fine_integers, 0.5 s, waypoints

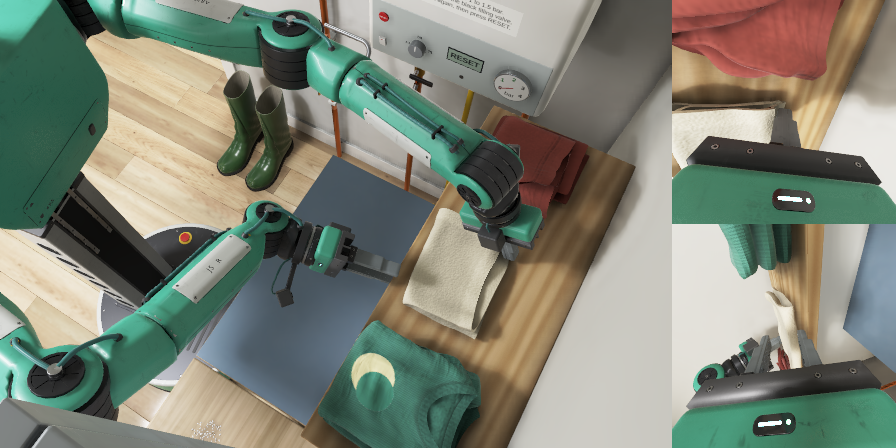R 730 17 1268, 97 10 -24, -25 2 -97, 40. L 902 127 1251, 36 -5 -93, 92 -15 37, 0. Base. Camera 816 -273 2142, -20 35 -91, 92 38 -6
73029,1701,126764,-14079,13278,-9882,3966,90161,12708,125139,21581,18475,3617,0,0,0,0

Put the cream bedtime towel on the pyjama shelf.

72630,2030,126750,-14008,13280,-9941,3966,90177,12730,125043,21598,18485,3610,15,-7,2,1
